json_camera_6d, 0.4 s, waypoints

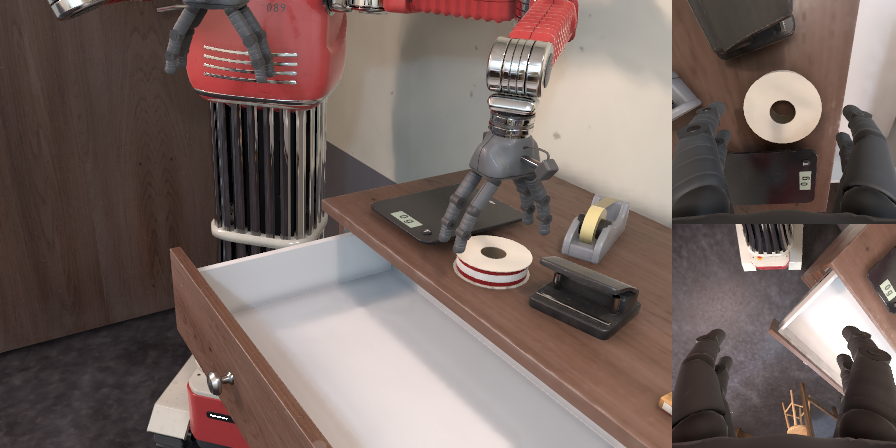R -178 -241 1029, -3 90 44, 97 14 -22, 126, tips 18 -74 147, 18 74 147, -18 74 147, -18 -74 147. L 231 9 971, -3 90 44, -91 16 -38, 126, tips 18 74 147, 18 -74 147, -18 -74 147, -18 74 147. Camera 1314, 3 -90 -44
{"right": {"position": [-0.178, -0.241, 1.029], "rotation": [0.259, -0.420, 0.870, 0.966, 0.138, -0.221], "gripper": 0.126, "thumb": [0.018, -0.074, 0.147], "index": [0.018, 0.074, 0.147], "middle": [-0.018, 0.074, 0.147], "ring": [-0.018, -0.074, 0.147]}, "left": {"position": [0.231, 0.009, 0.971], "rotation": [0.415, 0.411, -0.812, -0.909, 0.161, -0.384], "gripper": 0.126, "thumb": [0.018, 0.074, 0.147], "index": [0.018, -0.074, 0.147], "middle": [-0.018, -0.074, 0.147], "ring": [-0.018, 0.074, 0.147]}}

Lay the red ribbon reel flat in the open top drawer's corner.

{"right": {"position": [-0.178, -0.241, 1.029], "rotation": [0.259, -0.419, 0.870, 0.966, 0.138, -0.221], "gripper": 0.126, "thumb": [0.018, -0.074, 0.147], "index": [0.018, 0.074, 0.147], "middle": [-0.018, 0.074, 0.147], "ring": [-0.018, -0.074, 0.147]}, "left": {"position": [0.232, 0.035, 0.984], "rotation": [0.416, 0.411, -0.811, -0.909, 0.161, -0.384], "gripper": 0.121, "thumb": [0.018, 0.069, 0.147], "index": [0.018, -0.069, 0.147], "middle": [-0.018, -0.069, 0.147], "ring": [-0.018, 0.069, 0.147]}}
